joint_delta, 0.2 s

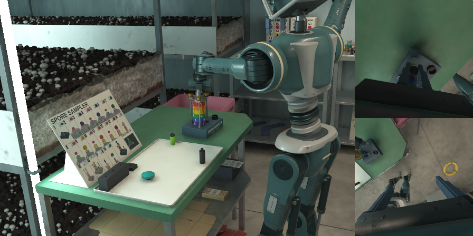R joints -9 127 34 105 -49 98 -148, 350 -325 1316, 0 0 -100, 0 -100 0, 110. L joints 84 -6 -101 38 -85 79 -9, 575 -18 980, 1 1 -100, -81 -58 -1, 19. Torso joints 503. Base. Camera -866 1485 1653, 69 -64 -34, -69 -72 -6

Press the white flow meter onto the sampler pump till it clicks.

R492505501491501499495500 L482491495477496487488481 T499 B500500500
